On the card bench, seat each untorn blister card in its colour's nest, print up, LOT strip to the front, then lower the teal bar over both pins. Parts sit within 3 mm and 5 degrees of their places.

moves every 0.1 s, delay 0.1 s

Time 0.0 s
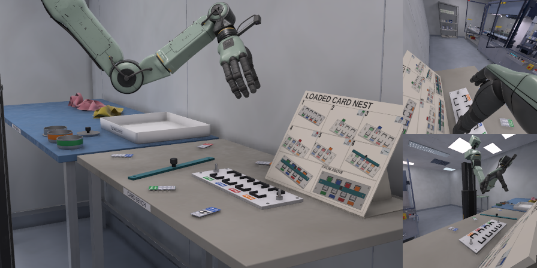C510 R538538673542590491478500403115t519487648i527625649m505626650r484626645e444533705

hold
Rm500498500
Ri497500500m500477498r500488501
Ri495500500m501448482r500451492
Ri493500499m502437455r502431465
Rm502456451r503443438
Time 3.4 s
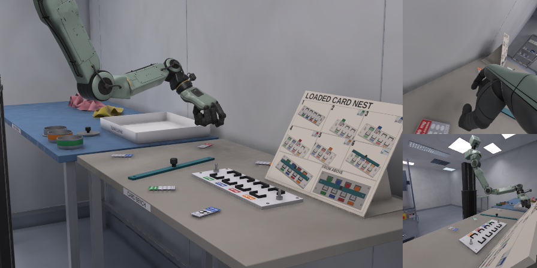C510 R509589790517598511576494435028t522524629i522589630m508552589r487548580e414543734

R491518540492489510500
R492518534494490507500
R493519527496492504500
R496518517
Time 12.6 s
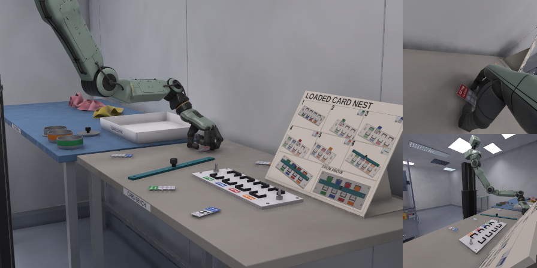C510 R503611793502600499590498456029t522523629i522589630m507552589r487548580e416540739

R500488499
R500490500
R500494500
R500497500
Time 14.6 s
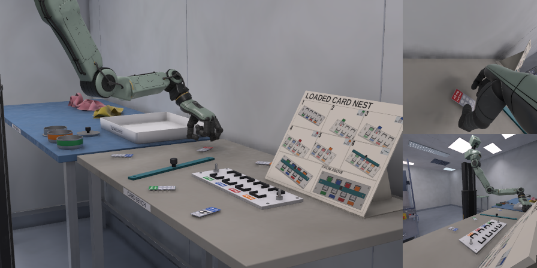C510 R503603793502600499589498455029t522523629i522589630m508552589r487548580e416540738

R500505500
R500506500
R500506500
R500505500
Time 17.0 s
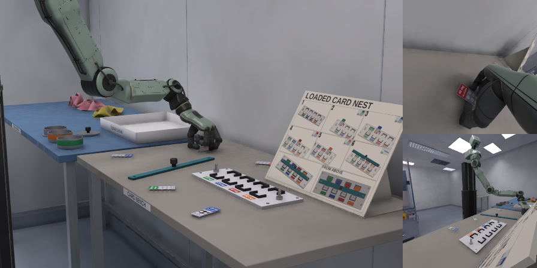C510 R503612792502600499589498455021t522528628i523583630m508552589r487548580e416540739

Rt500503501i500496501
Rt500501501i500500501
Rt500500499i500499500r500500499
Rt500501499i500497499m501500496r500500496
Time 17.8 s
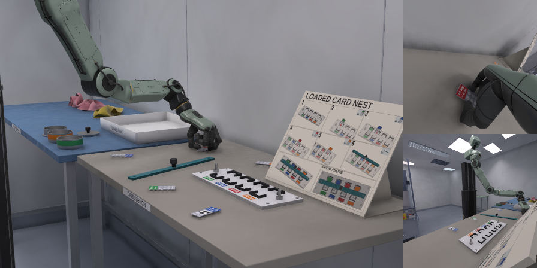C510 R503612792502600499589498455016t522531628i523580630m508552584r487549574e416540739

Rm500500496r500500497
Rm500500496r500501497
hold
hold
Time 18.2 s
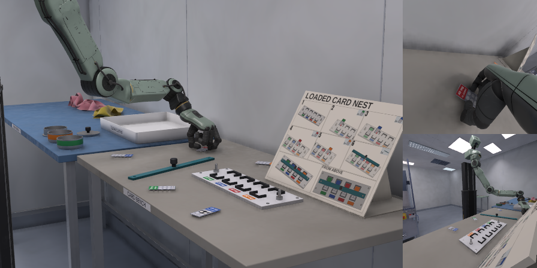C510 R502611792502600499589498455015t522532628i523580630m508553579r487549571e416540739

R500491499t500501500m500501499r499501498
R501479496
R505468483500502500500t500502500i500496499r500501499
R508466467500504500500
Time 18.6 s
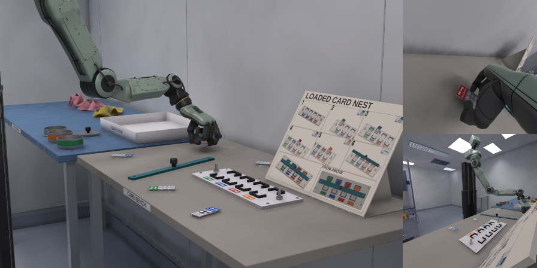C510 R503604789502600499589498454015t522532629i523579630m508553578r486550569e415542736

R511475453500506500500
R513489444499507500500
R515498440499508500500t500503499
R515500440499508500500
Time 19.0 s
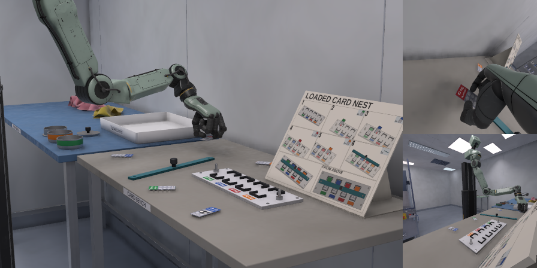C510 R508597769502600499585498447015t522532629i523579630m508553578r487551569e413545728

R514500441499508500500
R514500441500508500500
R515499441500508500500
R514500441499508500500
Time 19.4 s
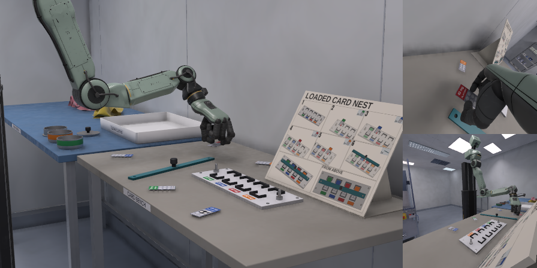C510 R515597743501600500578499437015t522532629i523579630m508553578r487551569e412547719

R514500441499508500500
R514500441499508499500
R514500441499508499500
R514500441499508500500
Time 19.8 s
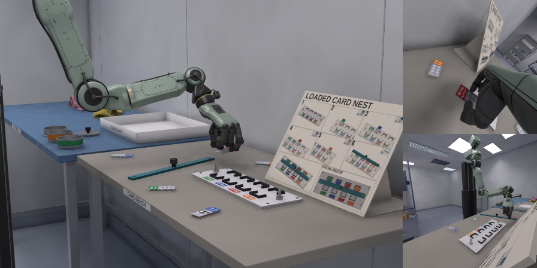C510 R522597714501600500568499427015t522532629i523579630m508553578r487551569e415548710

R515499441499507500500
R515499441499507499500
R514500441499508499500
R514500441499508500500
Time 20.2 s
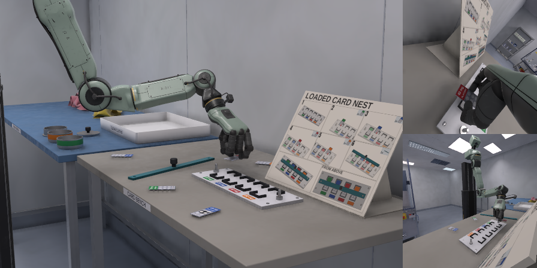C510 R528597688501600500560499420015t522532629i523579630m508553578r487551569e420546704

R515500441499508500500
R515502443499508499500
R513508450499507499500
R510514460499505500500
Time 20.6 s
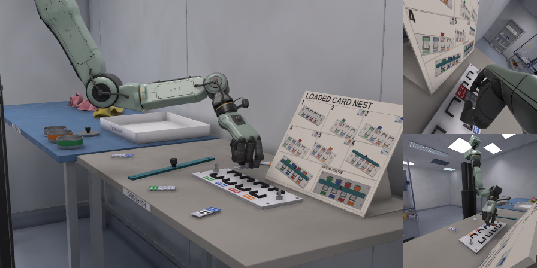C510 R534599663500600500550499414015t522532629i523579630m508553578r487551569e429542697

R506516477499503500500
R502515491
R501510499
R500503501499500499500
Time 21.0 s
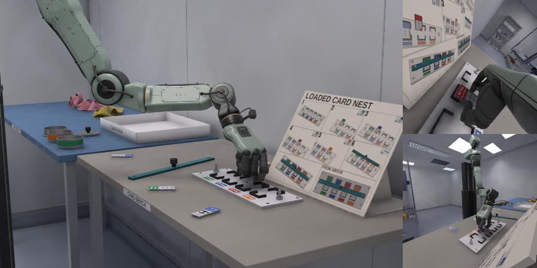C510 R536604657500600499548499412015t522532629i523579630m508553578r487551569e432540694

hold
hold
hold
R500502499500500501500
R500504498501501502500
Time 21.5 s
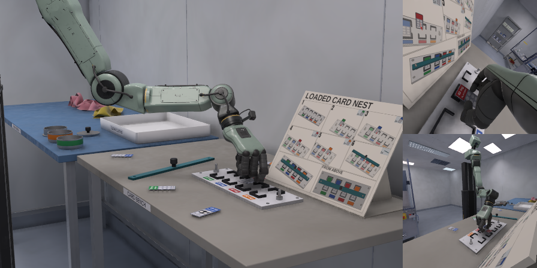C510 R536605657501600499548498412015t522532629i523579630m508553578r487551569e432540694

R501505497501501502500
R501505497501501502500
R500505497
R500505499
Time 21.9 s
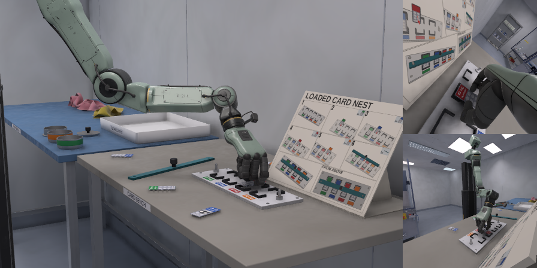C510 R536607656498600500547501412015t522532629i523579630m508553578r487551569e435539694

R499505500
R500504500
Rt501504498
hold
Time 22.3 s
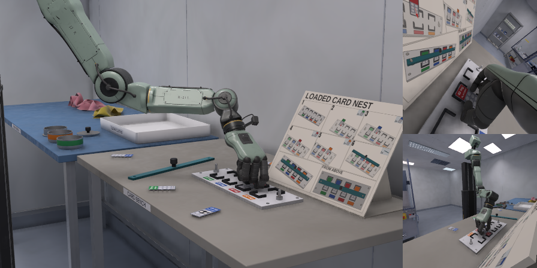C510 R536609656498600500547501412015t522532629i523579630m508553578r487551569e435538693

hold
Rt500502499i500497499
R500500500t500501500i500499500
Rt500499500i500501500
hold
Rt500498500i500502500
R500498500t500498500
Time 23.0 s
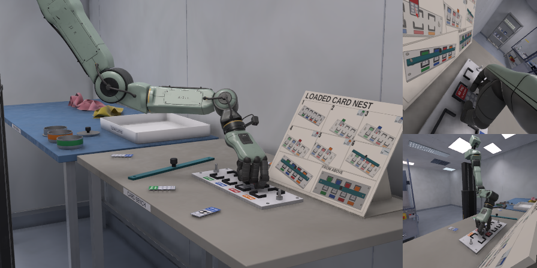C510 R536609655497600500547501412016t522532629i523580630m508553578r487551569e435539693

R500491500t500495501i499504500
R498484500t500493500i499507500m500499504r500499504
R487480502500501498500t500494500i499507500m500500507r500499506
R474480503499502496500m500499508r500499507
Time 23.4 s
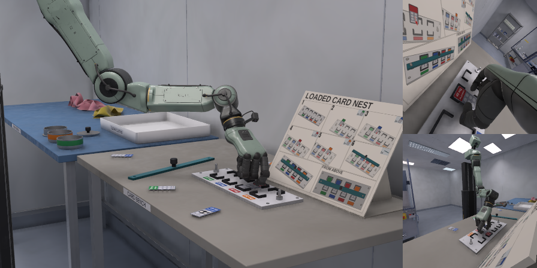C510 R535604656498600500546501411025t522525629i522586631m508553580r487550571e431541694

R467487504497503492500i500502500m500500507r500499506
R464494504496504487500r500499504
R462499504495504485500m500500503
R459500505495504486500r500500501
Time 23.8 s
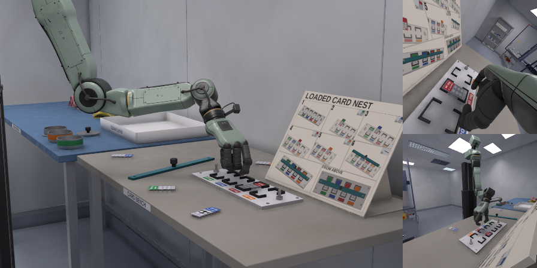C510 R521599657513599495541490409028t522523629i522589631m508553588r487549579e409550698

R456501506496505487500
R451501506498505493500r500500501
R446501506502506503500
R445501506505506512500
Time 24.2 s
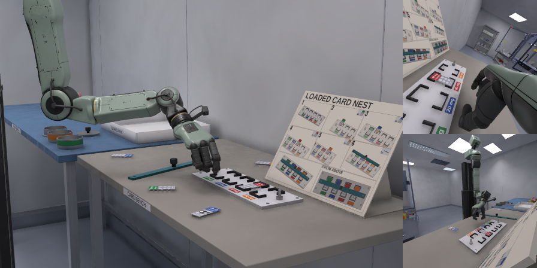C510 R504599658527596489534480408028t522523629i522589631m508552589r487549579e389553701

R446502506507506518500
R452506505507505517500
R460511504505505512500
R472515503
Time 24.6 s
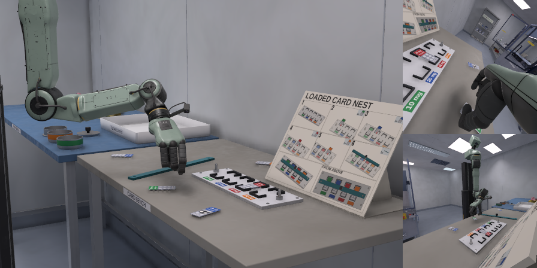C510 R478600661504600497527496404028t522523629i522589631m508552589r487549580e377553702

R487515501
R497511500
R501505500500500501500
hold
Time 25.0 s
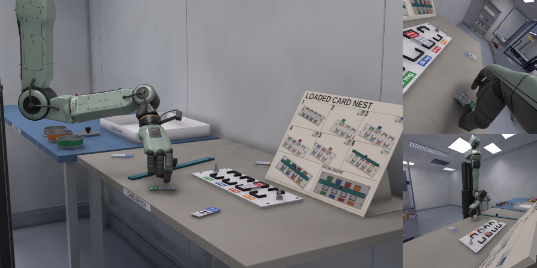C510 R473605662501600498526498403028t522523629i522589631m508552589r487549580e375553703

hold
hold
R499503500
R500508500
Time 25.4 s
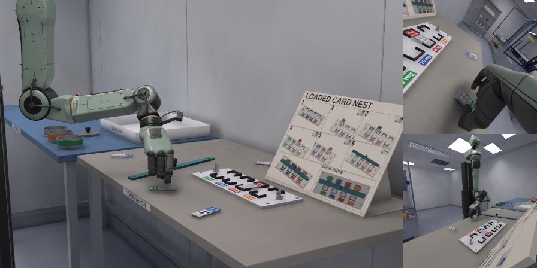C510 R473606662501600498526498403028t522523629i522589631m508552589r487549580e375553703

R500511500
R500512500
R500510500
R500506500
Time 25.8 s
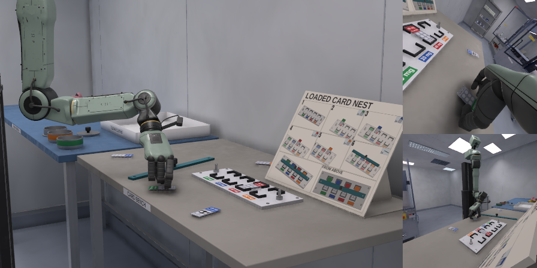C510 R473611662501600498526498403028t522523629i522589631m508552589r487549580e375553703

R500503500
hold
hold
Rt500502500i500496500
Rt500504500i500495500
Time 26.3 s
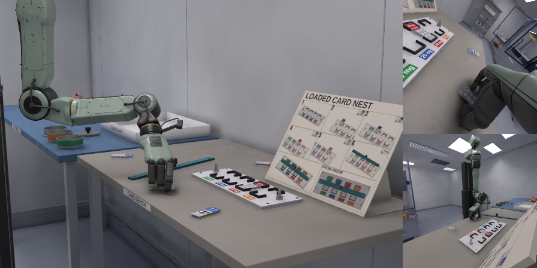C510 R473612662501600498526498403028t522524629i522588630m508552589r487549580e375553703

Rt500505500i501495500
Rt500505500i501495500
Ri501495500
Rt500503500i500495500
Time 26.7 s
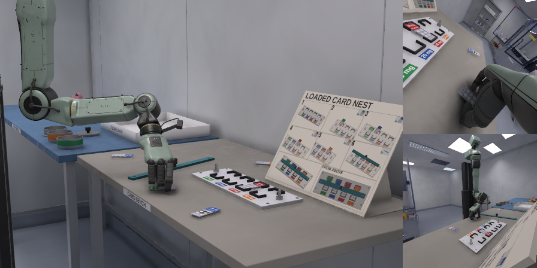C510 R473612662501600498526498403019t522529629i523581630m508552589r487549580e375553703

Rt500498500i500499500
Rt500501499i500498499m500500498r500500498
Rm500499496r500500496
Rt500504499i500496499
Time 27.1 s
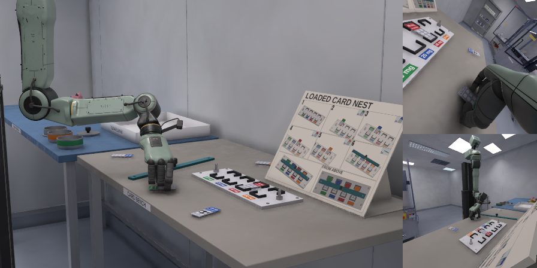C510 R473612662501600498526498403018t522529628i523580630m508552587r487549578e375553703

Rm500500496r500500496
Rm500500496r500500497
Rm500500496r500500497
Rt500502500m500500496r500501497
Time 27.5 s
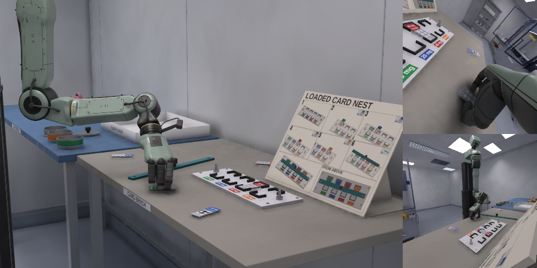C510 R473611662501600498526498403015t522531628i523579630m508552582r487549573e375553703

R500502500500501501500
Rm500501498r500501497
hold
R499498500m500501498r500501498
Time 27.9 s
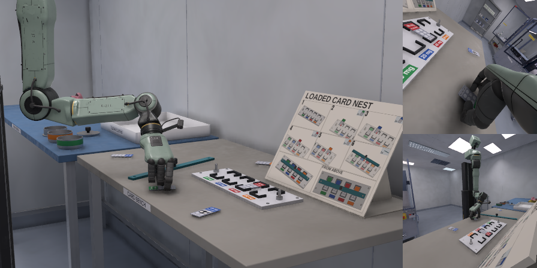C510 R473611662500600498525498403015t522532628i523580630m508553579r487550570e376553702

R499490499
R503482501500495500500
R507478505500486500500
R509479508500478500500
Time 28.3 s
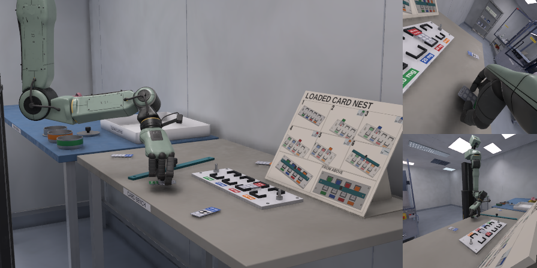C510 R474605663500600498534498406015t522532629i523580630m508553578r487551569e374553703

R510485509500475500500
R511491509500475500500
R511494508500475500500
R510495508501476499500
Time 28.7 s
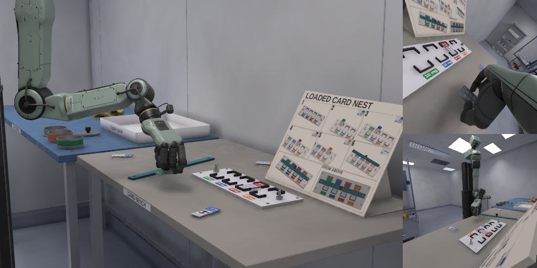C510 R479600667500600498567498426015t522532629i523580630m508553578r487551569e371552704

R510496508501477499500
R510496508500478500500
R509496508500478500500
R508497507501480499500
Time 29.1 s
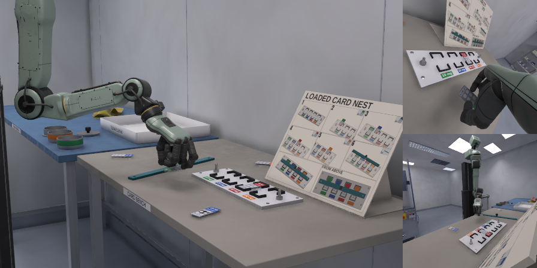C510 R483598670501600498588499453015t522532629i523580630m508553578r487551569e372552705

R508497505501484499500
R506498504500488500500
R504499503500491500500
R502500502501495500500
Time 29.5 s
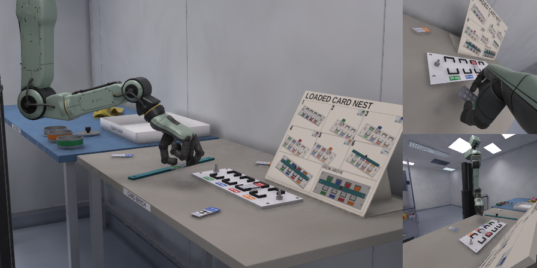C510 R486597672501600499596498472015t522532629i523580630m508553578r487551569e374553705

hold
hold
hold
R500497500
R500490500e499491500
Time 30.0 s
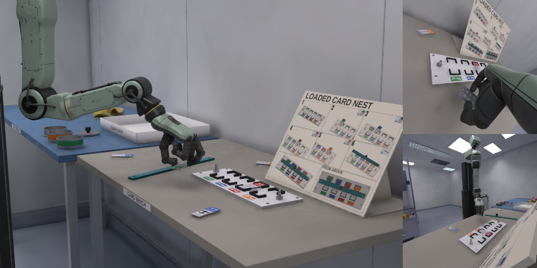C510 R486597672501600500596499473015t522532629i523580630m508553578r487551569e375553705

R500483500e499482500
R500480500e499478500
R499481500e499479500
R500486500e499485500
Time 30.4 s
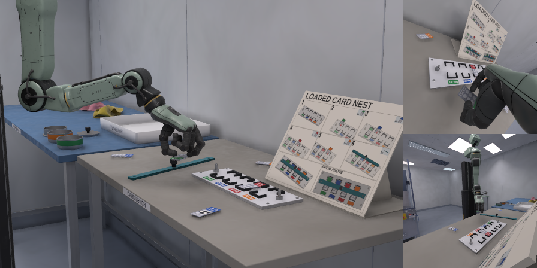C510 R486589672502600500596498473015t522532629i523580630m508553578r487551569e375546705

hold
hold
hold
hold
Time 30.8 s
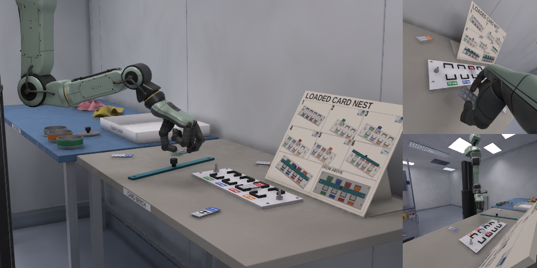C510 R486587672501600500596498473015t522532629i523580630m508553578r487551569e374543705

hold
B500500494
B500500482
B500500467
R500500499 B500500456
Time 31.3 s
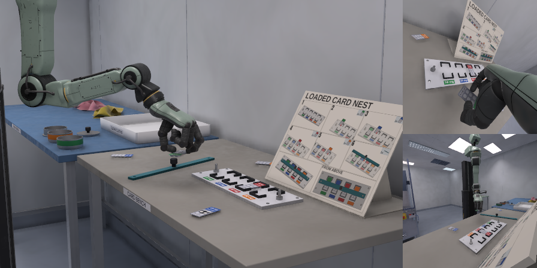C510 R485587668501600499595498470015t522532629i523580630m508553578r487551569e375543704

B500500451
R499500499 B500500452
B500500459
B500500470
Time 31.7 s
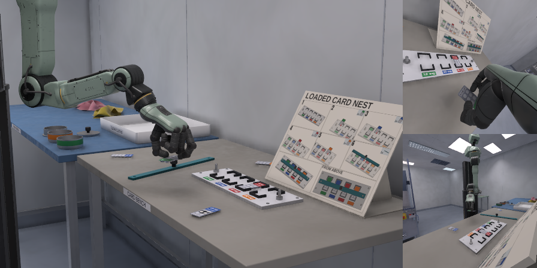C510 R479587649501600500589499455015t522532629i523580630m508553578r487551569e376543703

B500500485
R501500502
B500500500
B500500498
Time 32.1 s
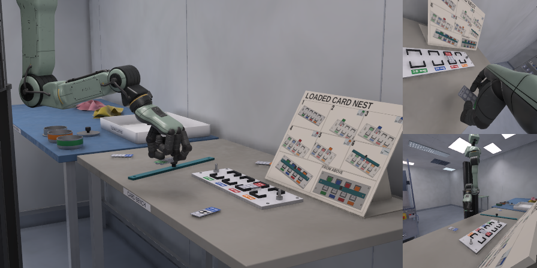C510 R478587646501600499588499453015t522532629i523580630m508553578r487551569e376543702

B500500495
B500500493
B500500492
B500500491
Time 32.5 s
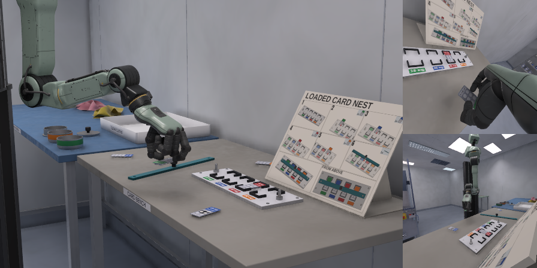C510 R477587644501600499587498451015t522532629i523580630m508553578r487551569e376543702

B500500490
B500500488
B500500487
B500500486
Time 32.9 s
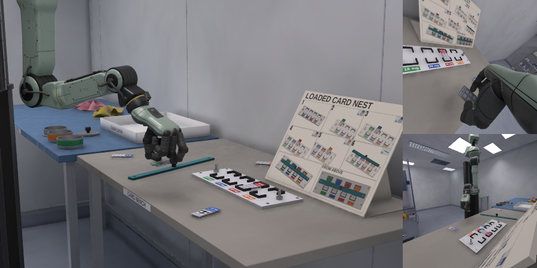C510 R475587641501600499586498448015t522532629i523580630m508553578r487551569e376543702

B500500486
B500500485
B500500484
B500500483
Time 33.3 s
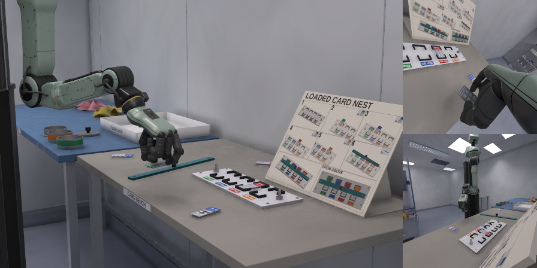C510 R472587635501600499583498444015t522532629i523580630m508553578r487551569e377543701

B500500483
B500500483
B500500482
B500500482
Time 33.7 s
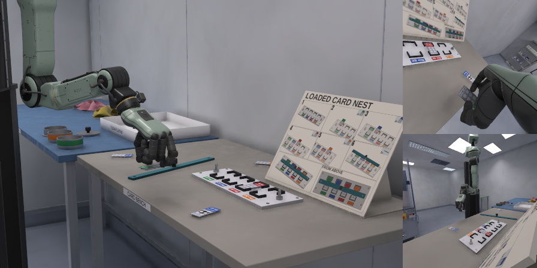C510 R470587630501600499580499440015t522532629i523580630m508553578r487551569e377543700

B500500483
B500500483
B500500483
B500500484
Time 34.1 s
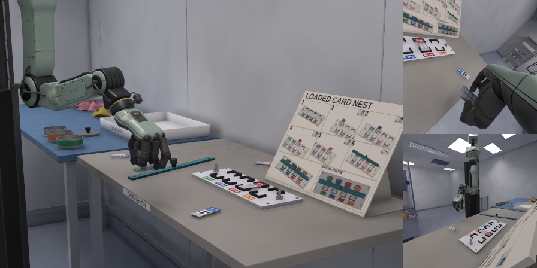C510 R465587624501600499577498436015t522532629i523580630m508553578r487551569e377543700

B500500485
B500500485
B500500486
B500500487
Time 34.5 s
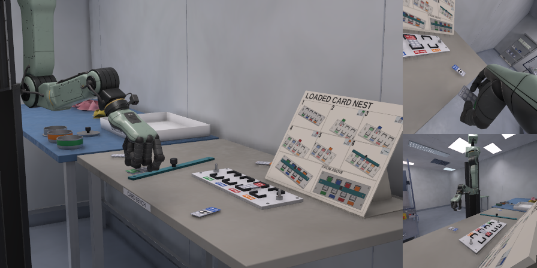C510 R462587620501600499574498432015t522532629i523580630m508553578r487551569e377543699

B500500488
B500500489
B500500491
B500500492
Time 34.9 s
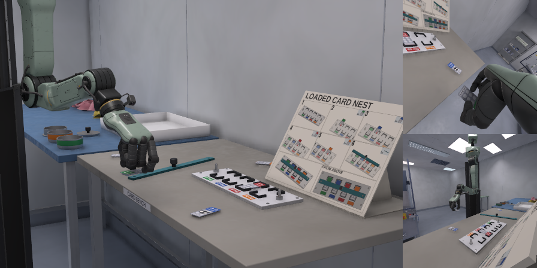C510 R460587617501600499571498430015t522532629i523580630m508553578r487551569e377543699

B500500493
B500500495
B500500497
B500500498
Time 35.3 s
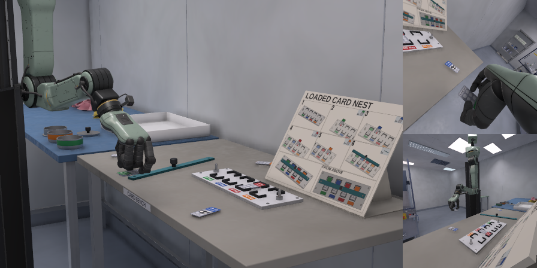C510 R458587615501600499570499429015t522532629i523580630m508553578r487551569e377543698

hold
hold
hold
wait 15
B495500501
